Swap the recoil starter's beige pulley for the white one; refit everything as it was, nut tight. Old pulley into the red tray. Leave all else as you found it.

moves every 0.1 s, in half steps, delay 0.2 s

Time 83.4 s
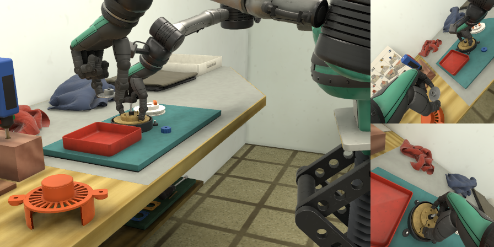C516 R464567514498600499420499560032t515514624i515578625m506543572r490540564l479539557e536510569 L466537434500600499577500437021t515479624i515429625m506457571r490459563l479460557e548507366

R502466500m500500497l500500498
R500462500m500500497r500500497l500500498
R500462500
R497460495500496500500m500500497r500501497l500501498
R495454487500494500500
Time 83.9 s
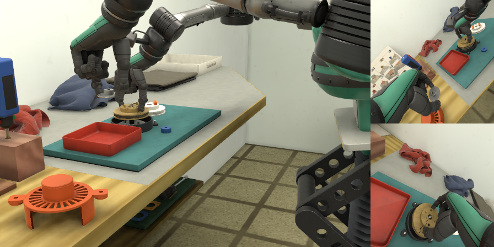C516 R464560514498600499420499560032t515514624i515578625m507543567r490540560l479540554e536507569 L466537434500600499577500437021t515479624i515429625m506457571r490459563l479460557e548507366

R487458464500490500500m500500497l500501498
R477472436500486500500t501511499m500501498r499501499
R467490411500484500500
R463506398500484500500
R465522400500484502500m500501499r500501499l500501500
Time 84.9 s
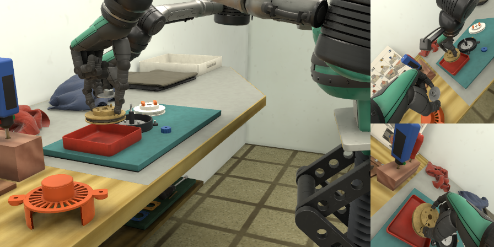C516 R453558483499600499409499542032t515514624i515578625m506545562r490542556l478542551e530508540 L466537434500600499577500437021t515479624i515429625m506457571r490459563l479460557e548507366

hold
hold
hold
R502514498
R502528498
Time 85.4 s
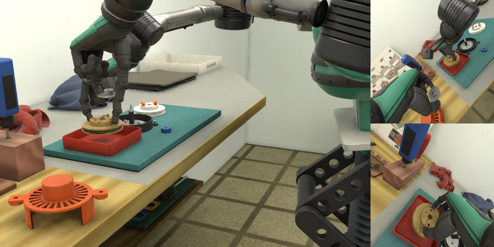C516 R452561482498600499409499541032t515514624i515578625m506545562r490542556l478542551e530509540 L466537434500600499577500437021t515479624i515429625m506457571r490459563l479460557e548507366

R502534498e500526500
R502528500e500530500
R502522500e502528502
R500516500e502520500
R500510500
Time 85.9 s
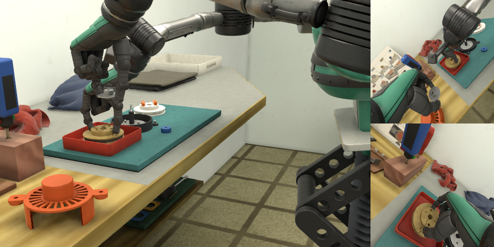C516 R453568482498600499409499541032t515514624i515578625m506545562r490542556l478542551e530514540 L466537434500600499577500437021t515479624i515429625m506457571r490459563l479460557e548507366

hold
hold
Rt501508499i500492499r500501500
Rt500503500i500497500
Rt500499500i500501500r500499500
R500494500t500499500r500499500
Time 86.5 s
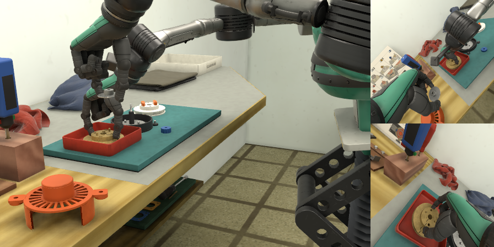C516 R453569482498600499409499541033t515514624i515578625m506545562r490543556l478542551e530516540 L466537434500600499577500437021t515479624i515429625m506457571r490459563l479460557e548507366

R500484500t500498500i500502500
R501470504t500498500i500502500
R506454520500504500500t500495500i500506500m500499502r500500501l500499501
R513448542500508500500t500494500i500507500m500499505r500498503
R519452570500512500500i500506500m500499506r500499506l500498503
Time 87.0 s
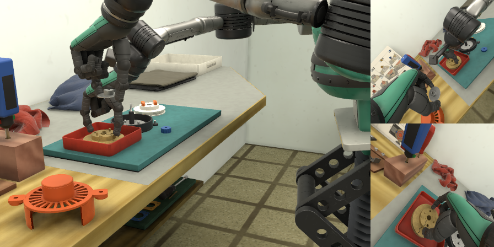C516 R453564483498600499409499542038t515510624i515582626m506545563r490542557l478542551e530513541 L466537434500600500577500437021t515479624i515429625m506457571r490459563l479460557e548507366

R525460592500514500500t500498500m500500506r500499504l501498506
R528470605498516498500m500500506r500500503
R531480607498516498500m500500505r500500502
R531490609500516498500r500500502l500500502
R531496609500516498500m500500502r500500502l500500502e534504587
